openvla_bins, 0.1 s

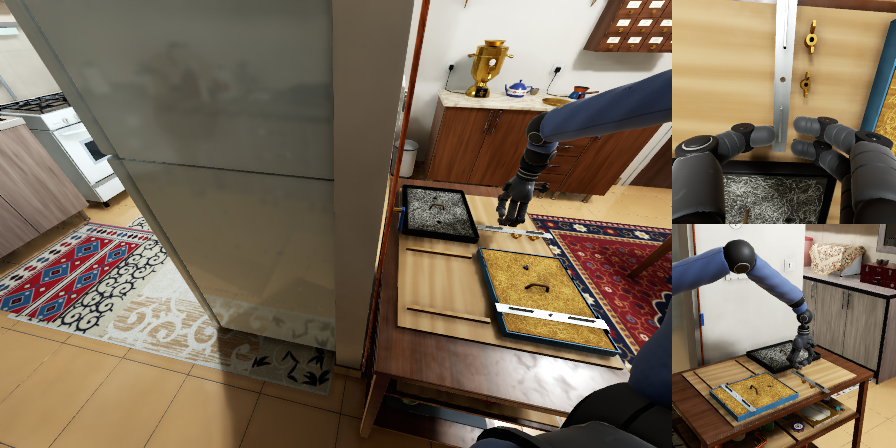R 628 -17 928, -1 77 63, -21 62 -76, 18, tips 0 -21 159, 15 20 160, -15 19 160. Base. Camera 654, -1 -77 -64

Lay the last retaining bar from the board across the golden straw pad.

128 130 130 128 128 128 31 128 128 128 128 128 128 128 128 128 128 128 128
